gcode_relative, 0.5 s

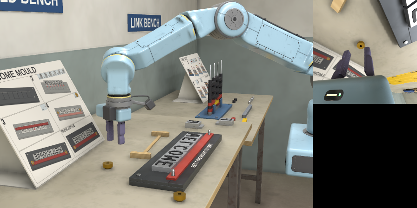R 600 403 80, 0 0 -100, -90 44 0, 36. Camera 148 1358 383, 34 -92 -19, -94 -34 0

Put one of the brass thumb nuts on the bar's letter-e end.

G91 G1 X13.7 Y10.3 Z-15.3 A0.2 B0.0 C13.2 S35.7
